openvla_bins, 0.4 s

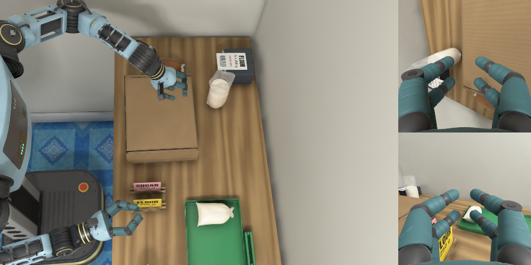R -185 236 1256, 93 -34 15, 37 85 -37, 14, tips 18 -15 131, 19 16 131, -19 16 131, -19 -15 131. L -73 -142 1457, 43 35 83, -90 23 37, 29, tips 19 23 131, 19 -23 131, -19 -23 131, -19 23 131. Base. Camera 1465, 9 -40 -91

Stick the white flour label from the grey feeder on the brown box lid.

128 128 128 128 128 128 33 128 128 128 128 128 128 128 128 128 128 128 128 145 74 166 127 172 112 68 128 128 128 128 128 128 128 128 128 128 128 128 128 128 128
